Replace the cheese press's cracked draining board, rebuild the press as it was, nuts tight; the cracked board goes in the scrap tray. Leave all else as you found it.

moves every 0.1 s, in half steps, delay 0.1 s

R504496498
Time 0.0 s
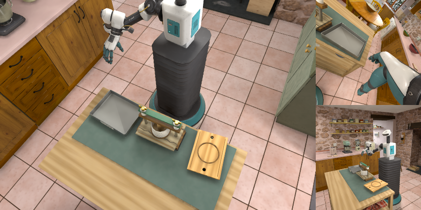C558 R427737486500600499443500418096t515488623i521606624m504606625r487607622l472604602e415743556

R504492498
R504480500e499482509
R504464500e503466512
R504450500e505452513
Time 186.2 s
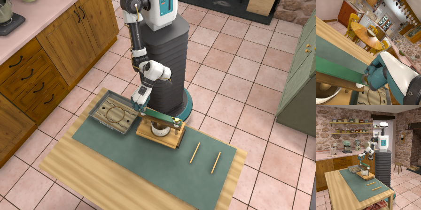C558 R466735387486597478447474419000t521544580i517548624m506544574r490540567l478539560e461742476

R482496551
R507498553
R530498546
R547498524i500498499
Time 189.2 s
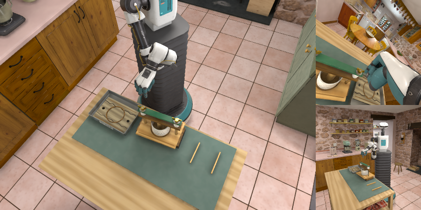C558 R477717401486596478447474419000t521544580i517548625m506544574r490540567l478539560e484739477

R506478519
hold
hold
hold
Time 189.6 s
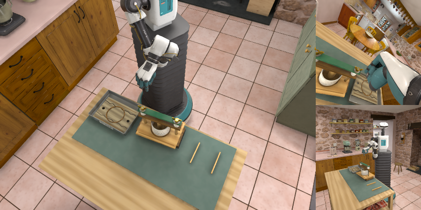C558 R478713404486597478447474419000t521544580i517548625m506544574r490540567l478539560e487738477

hold
R503496503
R505496502
hold
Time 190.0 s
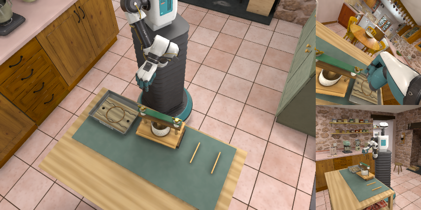C558 R478713404486597478447474419000t521544580i517548625m506544574r490540567l478539560e487738477

hold
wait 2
Rt500500508i499508502m500500504
Rt498492529i499527504m499501520r500498513l501498505
Rt496467542i501544502m498522541r499509538l500501526
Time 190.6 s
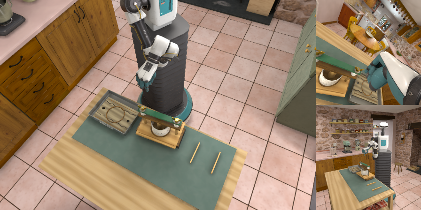C558 R478713404486597478447474419000t521544585i516553626m506543577r490540567l478539560e487738477

Rt495449533i503541499m498555544r498545553l497525546
Rt497455514i502530496m499553528r498562539l493559537
Rt499473499i504516496m500538508l494561514
Rm500517500r500526500l498536497
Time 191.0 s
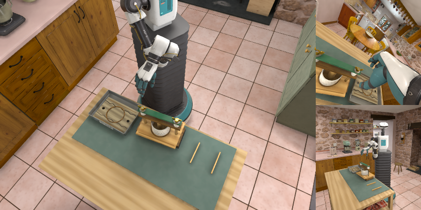C558 R478713404486597478447474419088t515495625i518601626m504595626r488589623l473578610e487738477

Ri502504499r500512498l501513495
Rl501505498
hold
Rl500503499
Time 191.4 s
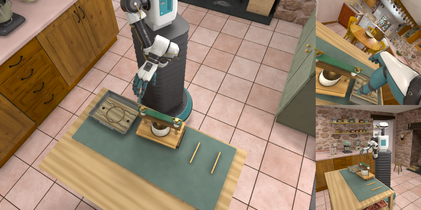C558 R478713404486597478447474419096t516488623i521606624m504606626r488607621l472603603e487738477

hold
Rl500501499
hold
hold
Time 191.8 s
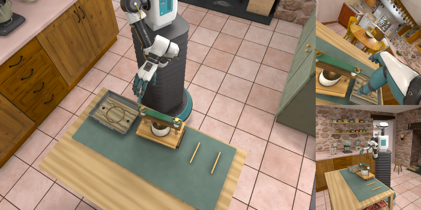C558 R478713404486597478447474419096t516488623i521606624m504606626r488607621l473602603e487738477

hold
hold
hold
hold
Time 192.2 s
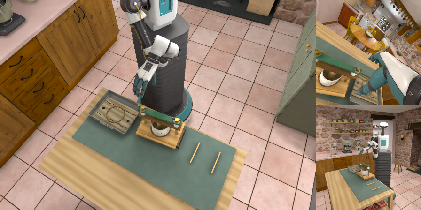C558 R478713404486597478447474419096t516488623i521606624m504606626r488607621l473601604e487738477

done
